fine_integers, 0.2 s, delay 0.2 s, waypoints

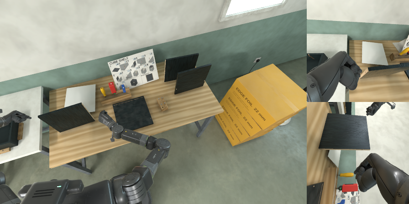R 575 -121 964, 86 -15 -48, 35 86 36, 0, tips 21 44 81, 18 48 125, 6 44 74, -10 41 66, -22 39 60. L 643 347 1074, -6 -63 -77, -96 -19 23, 0, tips 21 -44 80, 18 -45 124, 6 -44 75, -10 -40 66, -22 -38 60. Base. Camera -54 -304 2033, 49 -15 -86, -32 -95 -2
57490,-12079,96385,6141,19816,1512,0,2066,4430,8053,1754,4792,12461,591,4361,7414,-1024,4058,6637,-2219,3892,5950,64272,34683,107403,20025,-15204,4749,0,2074,-4388,8029,1800,-4514,12355,634,-4356,7465,-992,-3997,6610,-2203,-3838,5981,0,0,0

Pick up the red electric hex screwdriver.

56275,-13511,94424,3244,18106,892,0,2063,4441,8059,1692,4686,12442,590,4361,7406,-1015,4048,6686,-2214,3893,5942,64237,34810,107989,20078,-15277,4868,0,2078,-4460,8043,1761,-4694,12381,618,-4294,7468,-994,-3997,6601,-2201,-3839,5973,-6,-58,1
